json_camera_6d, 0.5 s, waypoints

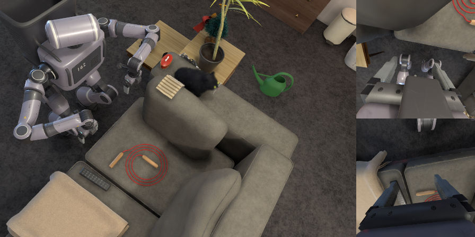R -498 88 1641, -21 45 87, 55 -68 49, 94. L -272 -193 1733, -21 45 87, -55 68 -49, 94. Camera 1754, 21 -45 -87
{"right": {"position": [-0.498, 0.088, 1.641], "rotation": [-0.811, -0.576, 0.107, 0.547, -0.680, 0.488], "gripper": 0.094}, "left": {"position": [-0.272, -0.193, 1.733], "rotation": [0.811, 0.576, -0.107, -0.547, 0.680, -0.488], "gripper": 0.094}}

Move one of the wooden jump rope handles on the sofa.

{"right": {"position": [-0.480, 0.098, 1.642], "rotation": [-0.702, -0.686, 0.192, 0.681, -0.568, 0.462], "gripper": 0.054}, "left": {"position": [-0.272, -0.193, 1.733], "rotation": [0.811, 0.576, -0.107, -0.547, 0.680, -0.488], "gripper": 0.094}}
